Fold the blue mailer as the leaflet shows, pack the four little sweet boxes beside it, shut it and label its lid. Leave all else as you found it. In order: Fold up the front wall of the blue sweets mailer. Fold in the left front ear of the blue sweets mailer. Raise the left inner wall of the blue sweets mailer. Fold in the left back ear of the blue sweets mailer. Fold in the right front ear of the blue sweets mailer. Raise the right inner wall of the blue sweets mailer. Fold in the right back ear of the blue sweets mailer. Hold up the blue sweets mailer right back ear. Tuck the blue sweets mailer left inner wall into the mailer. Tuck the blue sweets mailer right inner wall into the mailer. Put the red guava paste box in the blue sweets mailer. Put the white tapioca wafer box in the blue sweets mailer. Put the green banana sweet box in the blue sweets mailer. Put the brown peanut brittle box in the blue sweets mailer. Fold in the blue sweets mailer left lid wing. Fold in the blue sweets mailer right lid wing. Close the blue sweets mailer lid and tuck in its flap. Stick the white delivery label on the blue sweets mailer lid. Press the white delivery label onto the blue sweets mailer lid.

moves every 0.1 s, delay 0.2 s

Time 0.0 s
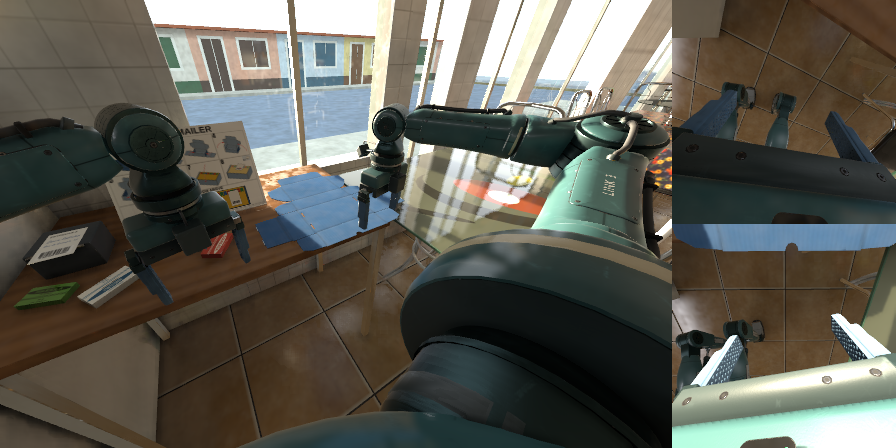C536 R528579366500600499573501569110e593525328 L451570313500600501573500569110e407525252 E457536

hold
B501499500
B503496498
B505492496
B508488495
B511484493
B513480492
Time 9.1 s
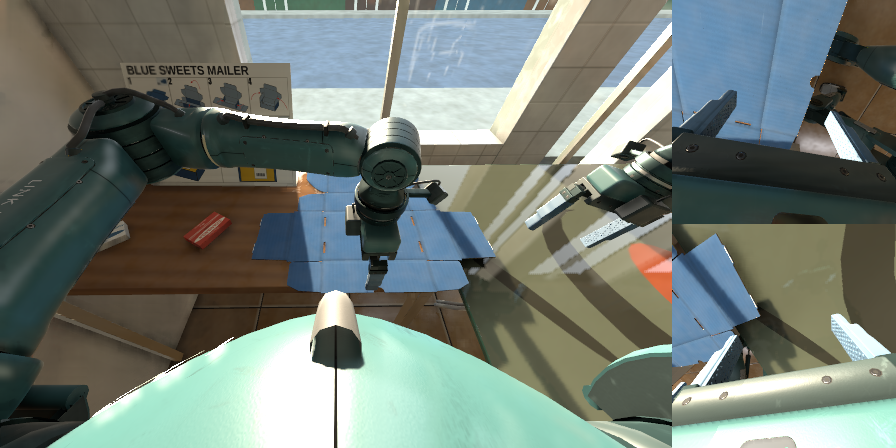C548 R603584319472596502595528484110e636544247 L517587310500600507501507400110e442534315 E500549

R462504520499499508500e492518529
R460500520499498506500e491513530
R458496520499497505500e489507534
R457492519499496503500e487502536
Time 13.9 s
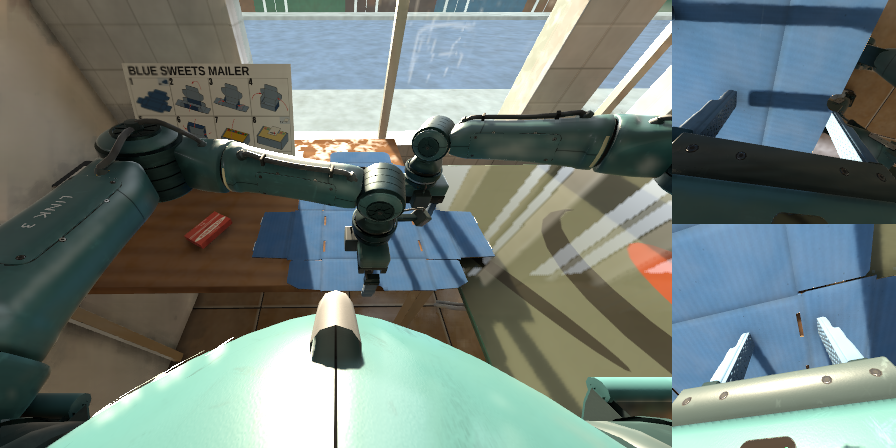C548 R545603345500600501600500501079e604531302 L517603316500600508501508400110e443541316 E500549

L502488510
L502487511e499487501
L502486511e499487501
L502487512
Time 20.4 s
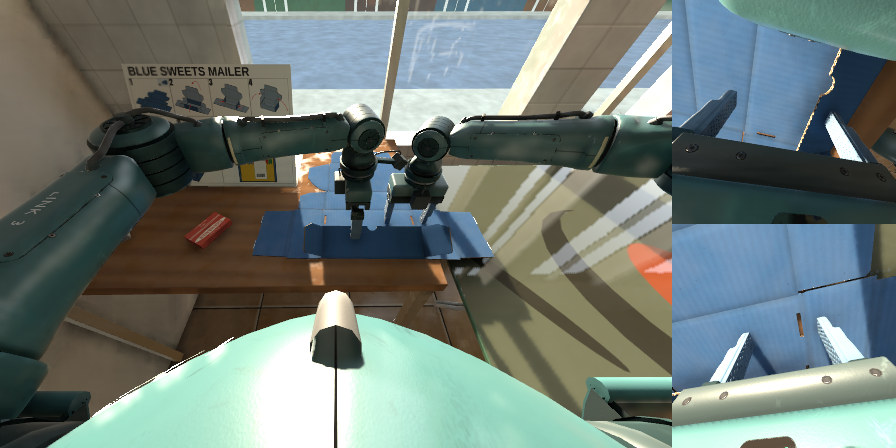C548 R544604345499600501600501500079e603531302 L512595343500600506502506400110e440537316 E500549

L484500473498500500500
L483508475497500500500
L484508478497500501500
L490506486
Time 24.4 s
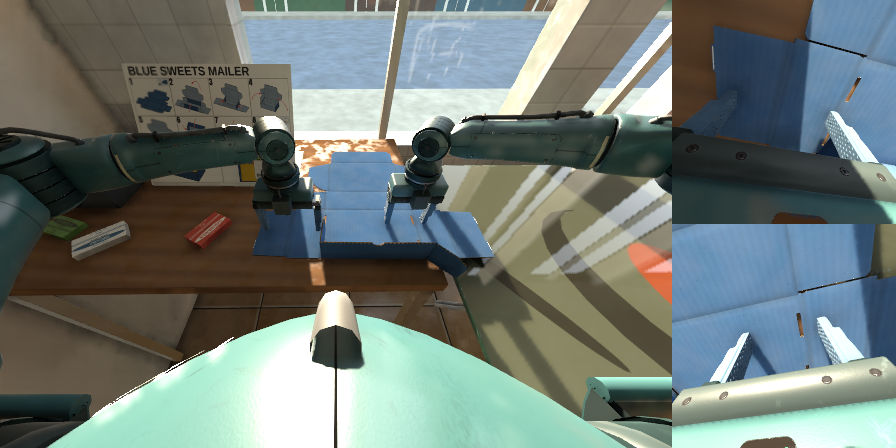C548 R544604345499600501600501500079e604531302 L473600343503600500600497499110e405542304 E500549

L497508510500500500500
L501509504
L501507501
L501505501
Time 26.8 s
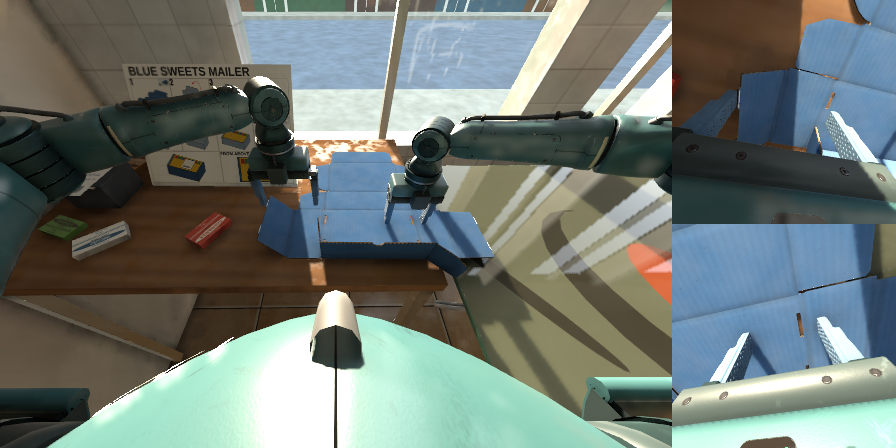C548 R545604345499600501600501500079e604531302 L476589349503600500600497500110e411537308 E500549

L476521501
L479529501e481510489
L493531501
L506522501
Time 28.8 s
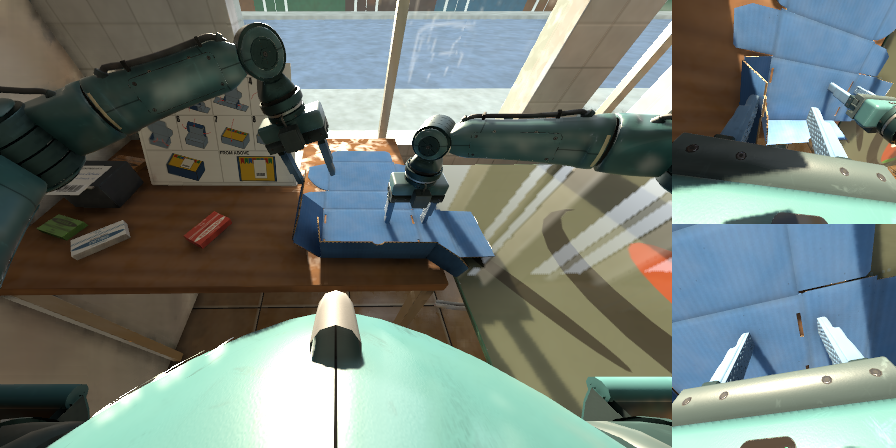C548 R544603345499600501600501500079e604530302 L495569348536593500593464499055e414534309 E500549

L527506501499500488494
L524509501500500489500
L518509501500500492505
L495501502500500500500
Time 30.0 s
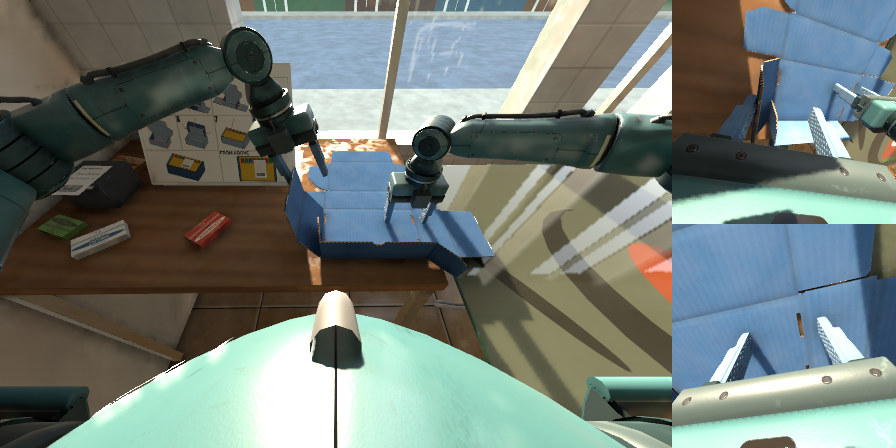C548 R545603345499600501600500500079e604530302 L485573350526596501596474499070e411534308 E500549

L517527527500500510500
L517534514501500508500
L510539506500500505500
L505542502500500503500
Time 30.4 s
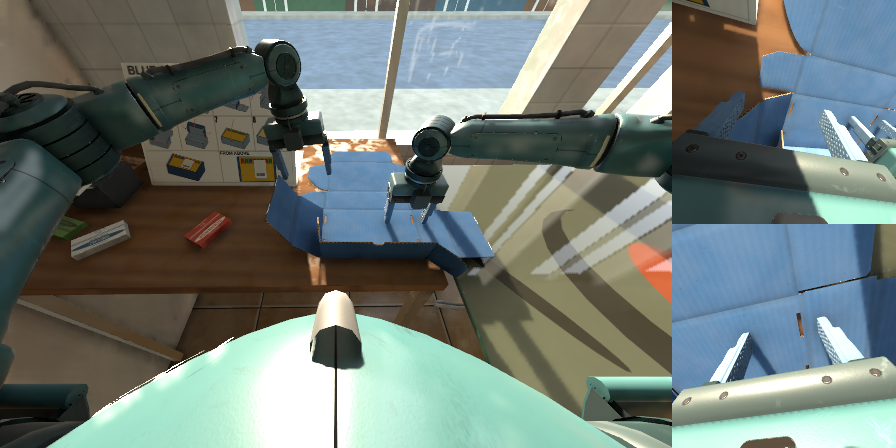C548 R544603345499600501600501500079e603531302 L487582363511599500599489499101e427534314 E500549

L502542500500500502500
L501534500
L500524501
L501513501
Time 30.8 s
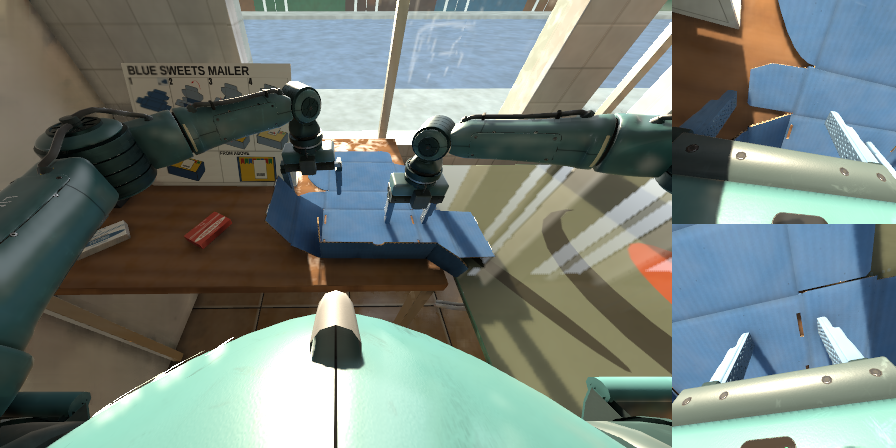C548 R544603345499600501600501500079e604531302 L489598363506600500600494500110e429542314 E500549

hold
hold
L505502502
L509501502
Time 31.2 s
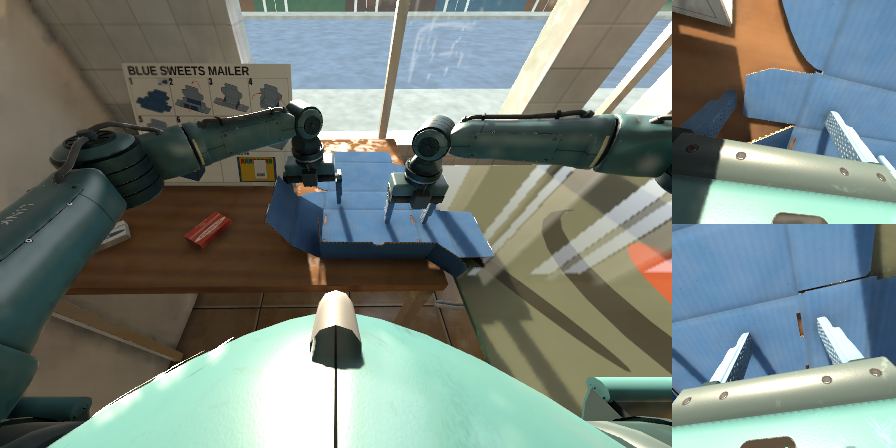C548 R544604345499600501600501500079e604531302 L489602364506600500600494500110e430544314 E500549

L511501502
L507500501
L506497501500501499500
L506492501
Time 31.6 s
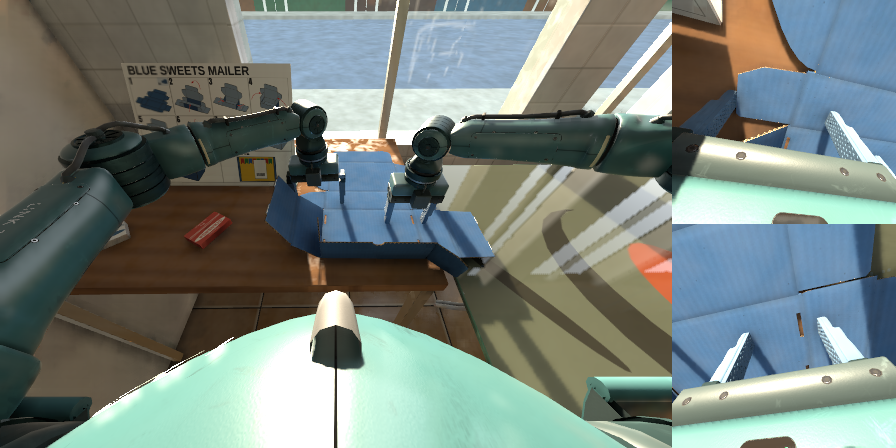C548 R545603345500600501600500500079e604531302 L491602364505600500600495500110e432544315 E500549

L508487501e504490502
L510483501
L512482501
L511485501
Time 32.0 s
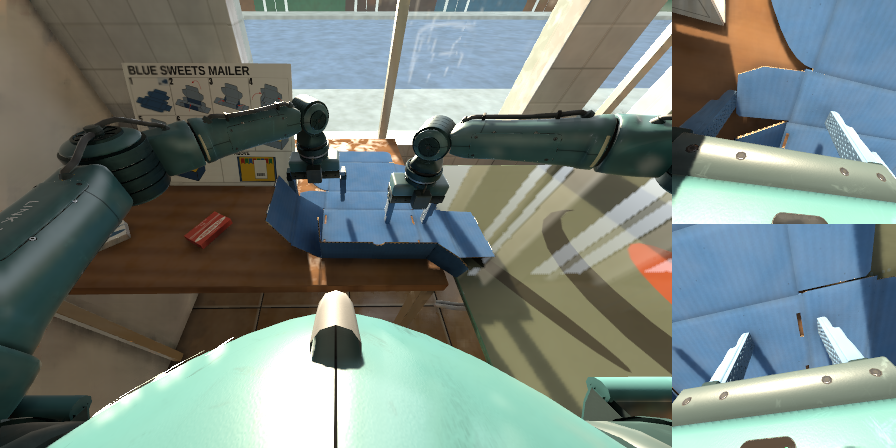C548 R545604345500600501600500500079e604531302 L492598364505600500600495500110e433540315 E500549

L499496502
L485510502
L484521502
L495524501
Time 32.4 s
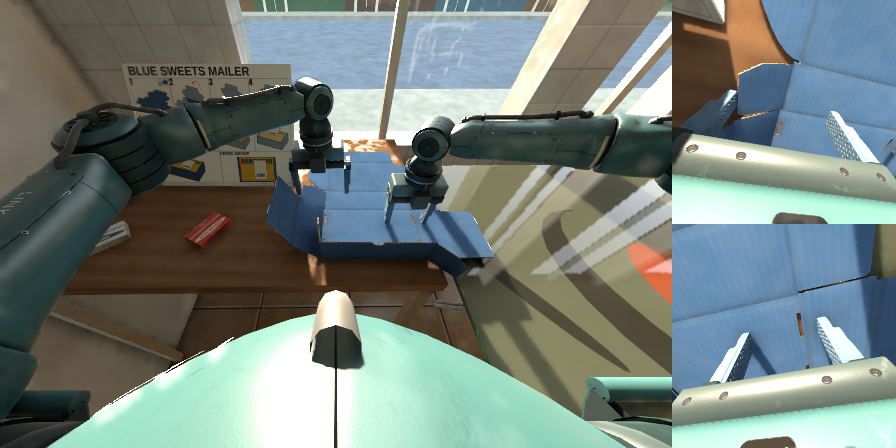C548 R544604345499600501600501500079e603531302 L492594364505600500600495499110e431540315 E500549

L507517500
L511507501
L509494502500500498500
L506486502500500495500
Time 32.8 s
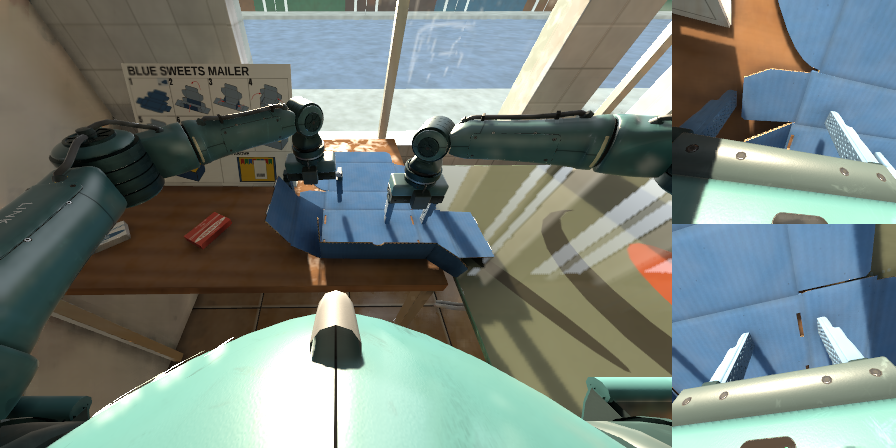C548 R544604345499600501600501500079e604531302 L491601364506600500600494499110e431543314 E500549

L509480502500500493500
L512479502500500492486e495491499
L514482501500500492500
L515487501500500493473
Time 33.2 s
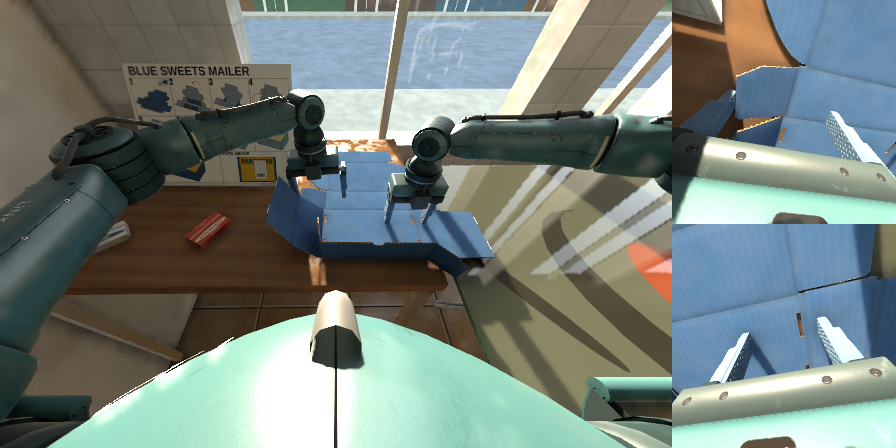C548 R545604345499600501600501500079e604531302 L493595364512599500599488500110e430541314 E500549

L517495501499500495500
L518501502499501498477
L517504501
L516504501500500500481
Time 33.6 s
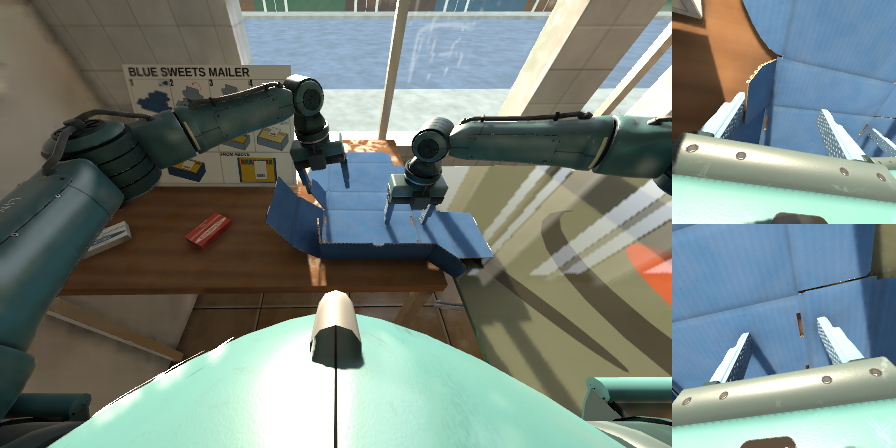C548 R544604345499600501600501500079e604531302 L500590364521598500598479500078e433541315 E500549

L516505501
L517508501500500500486
L514514502500500502500
L512519502500500504500
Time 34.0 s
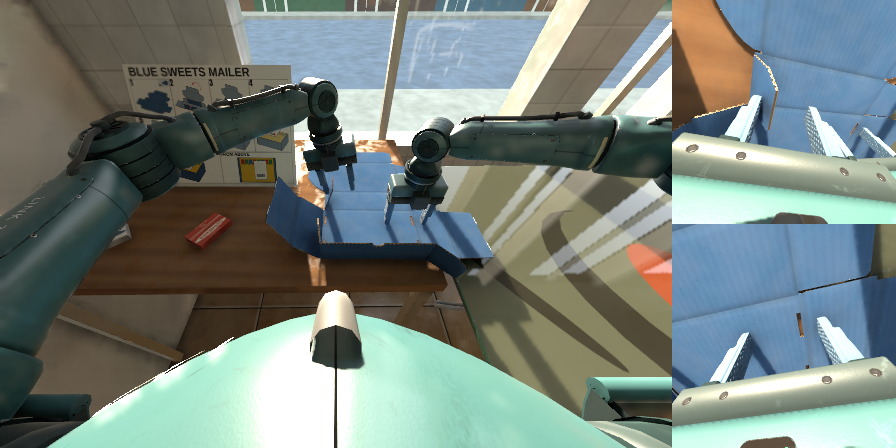C548 R544604345499600501600501500079e604531302 L506592364521598500598479499050e438542316 E500549

L509520501500500504500
R501517497 L506518501500500504500
R500506498 L503511501
R502493498499499500491 L502505501
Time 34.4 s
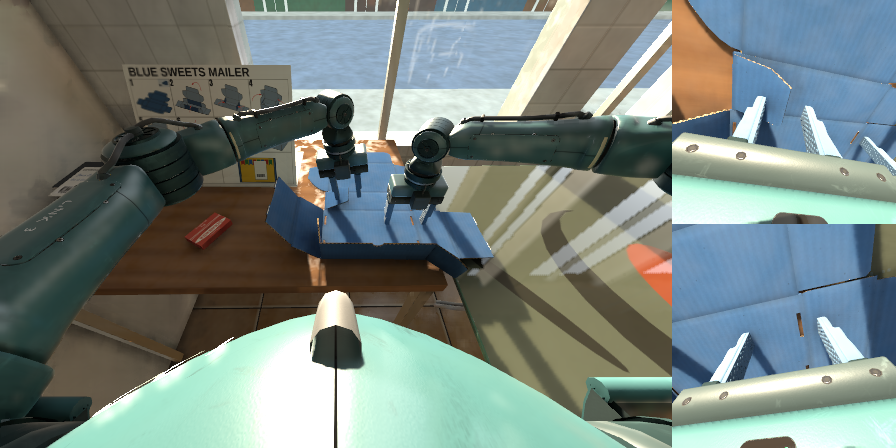C548 R544604345499600501600501500079e603531302 L511599364516599500599484499045e445544316 E500549

R513476494499500500500 L500501501
R524461490500501500475 L498498500
R529461481500501500500 L493488501
R528467472500501500500 L488479498500500501515e486485500
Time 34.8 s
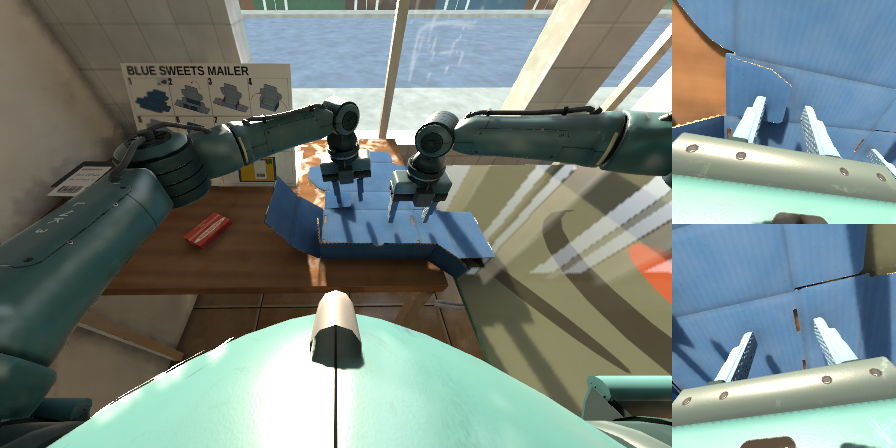C548 R548597343500600499600500500066e608527297 L511600363514599500599486499045e445544315 E500549

R526472464 L487481482500500504500
R523476460 L489490465500500507529
R514485465 L496502462500500508500
R505493471 L503509467500500506500
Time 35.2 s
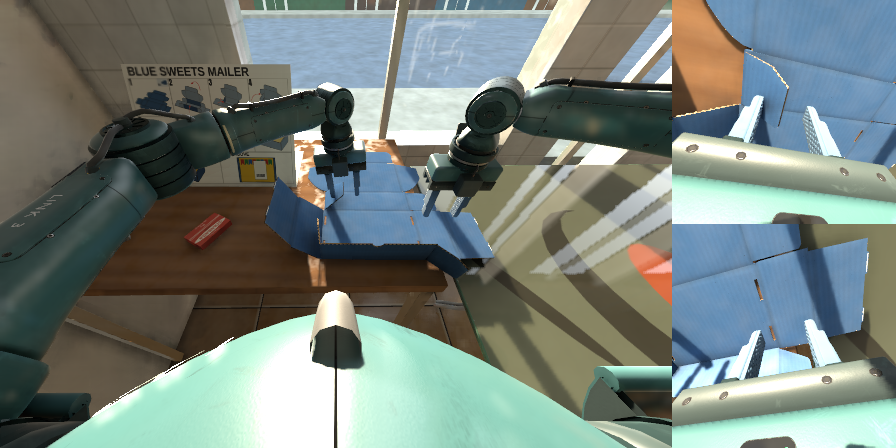C548 R559584330499600500600501499051e621524283 L507594358510599500599490499059e438539315 E500549

R501498474 L507513470499500505500
R500499473 L507513472499500505500e504502500
R497500463 L505516482e503502500
R494506456e509501483 L502519494
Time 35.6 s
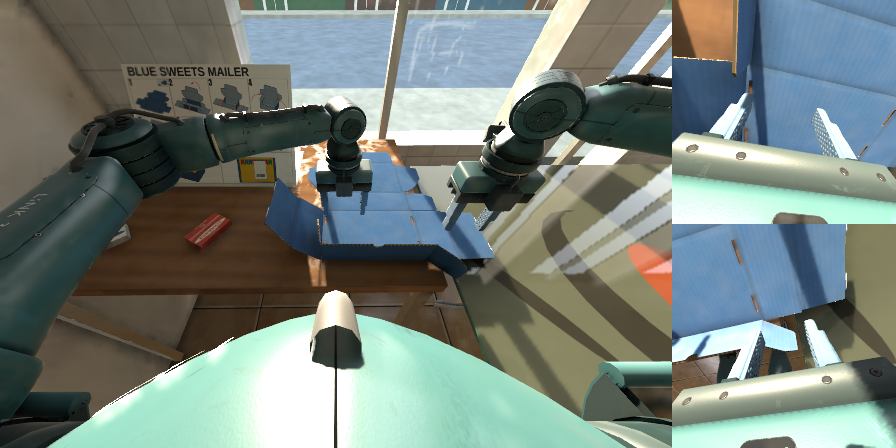C548 R562581317500600500600500499051e626525276 L508597344502600500600498499074e438540315 E500549

R496524469 L500519500
R498539488 L500516500
R500532498 L500512500
hold
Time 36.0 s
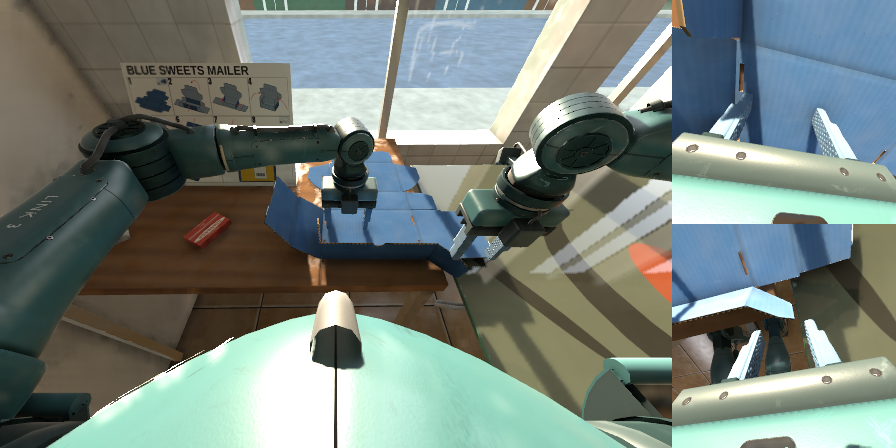C548 R561586304500600500600500499051e628527272 L509603342500600500600500499074e439542315 E500549

hold
hold
hold
hold
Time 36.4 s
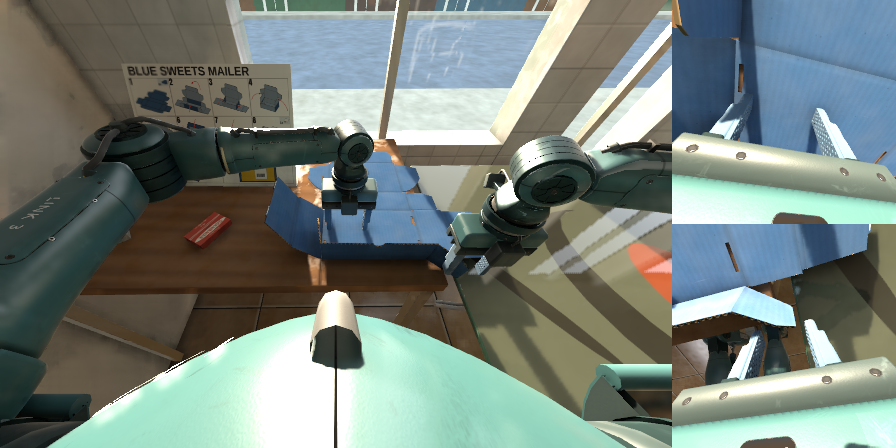C548 R561592304500600500600500499051e628528273 L509603342500600501600500499074e439542315 E500549

R500501502
R500501503
hold
R501501501
hold
R501504501
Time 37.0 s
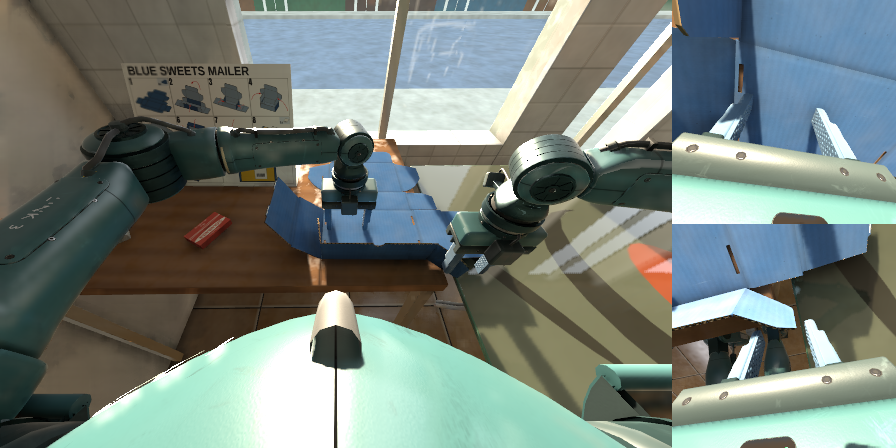C548 R561592304500600500600500499051e628529273 L509603342500600501600500499074e439542315 E500549

R502518500
R505531501
R516527509
R525515519
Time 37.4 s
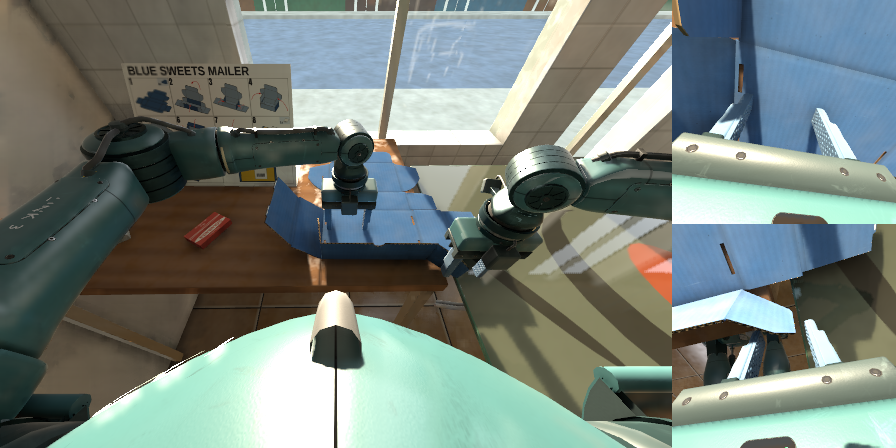C548 R562599304500600500600500499051e629531273 L509603342500600501600500499074e439542315 E500549

R524506528
R516502532e497496506
R505500534
R496500534
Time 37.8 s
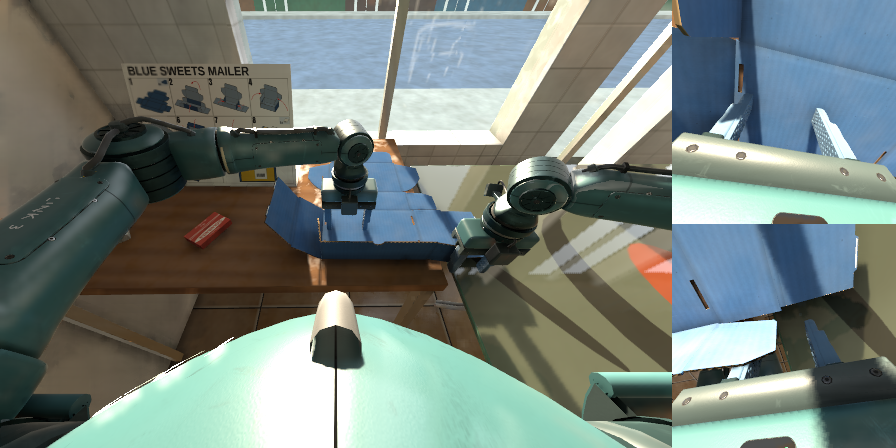C548 R570603314499600500600501499051e630533271 L509603342500600501600500499074e438542315 E500549

R486501530
R479501526500500500513
R477501519
R479501511500500500525
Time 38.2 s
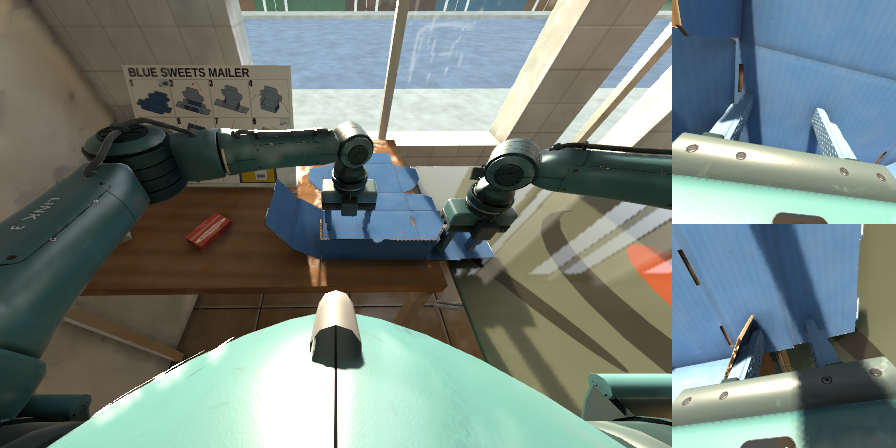C548 R565603327500600499600500499051e623532282 L509603342500600501600500499074e439542315 E500549

R482500504e489496513
R484500499501500500520
R486500495
R489501492500500501517
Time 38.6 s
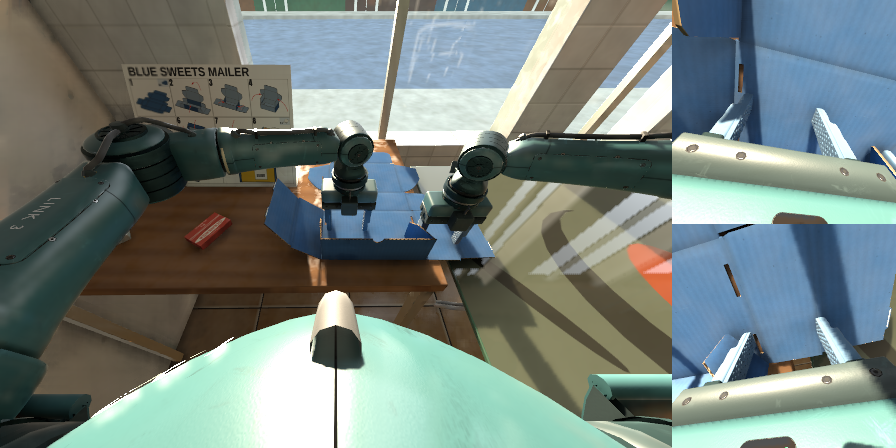C548 R557602329500600500600500499085e618530289 L509602342500600501600500499074e439542315 E500549

R493501490
R496501490499500500512
R499501492
R501501495
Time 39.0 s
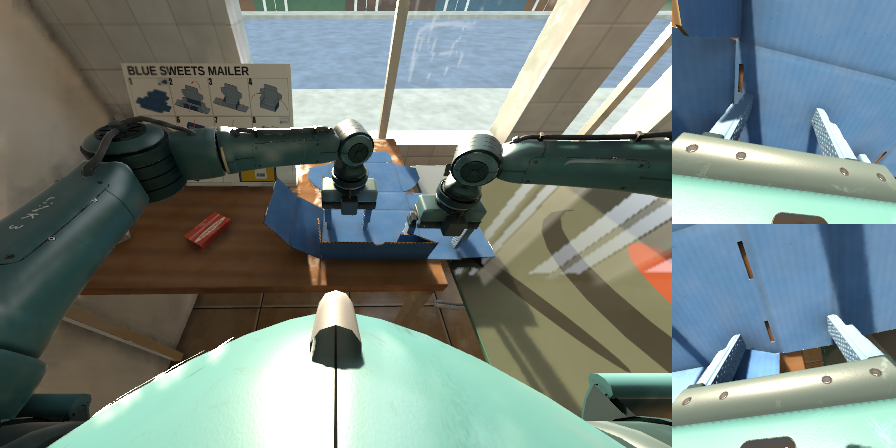C548 R554602325500600500600500499110e618530289 L509603342500600501600500499074e439542315 E500549

R502501498
R503501502
R510501514
R519501527
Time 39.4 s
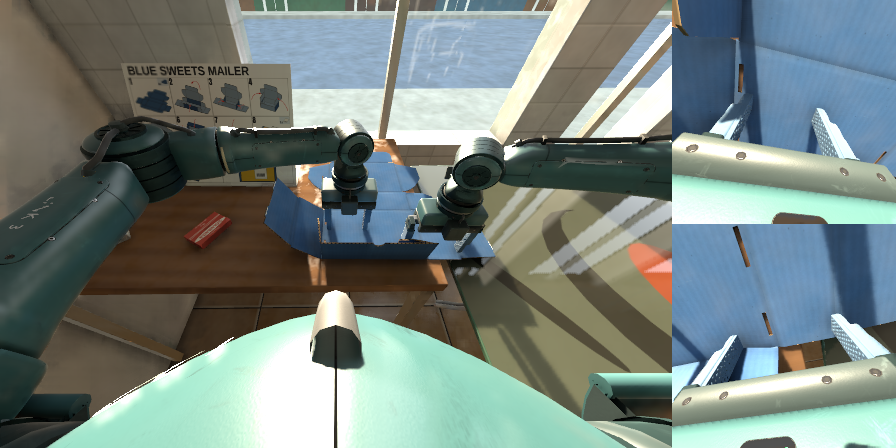C548 R554602323500600500600500499110e618530288 L509603342500600501600500499074e439542315 E500549

R532500531
R542499530e509499489
R544499530500500503500
R537499529500500506500
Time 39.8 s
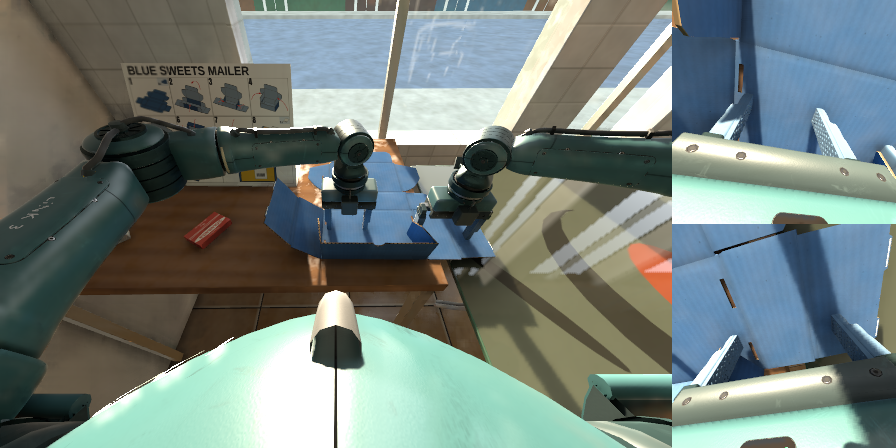C548 R567602335499600499600501499110e621531286 L509603342500600501600500499074e439542315 E500549

R525503524
R513505518
R504507510501500502500
R501508504501500503500
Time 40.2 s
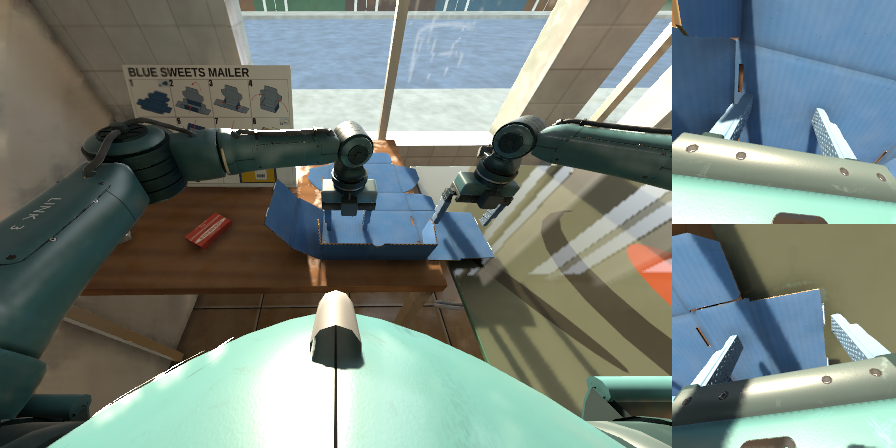C548 R578603345494600499600506499110e622533284 L509603342500600501600500499074e439542315 E500549

R500506501500500502500
hold
hold
hold
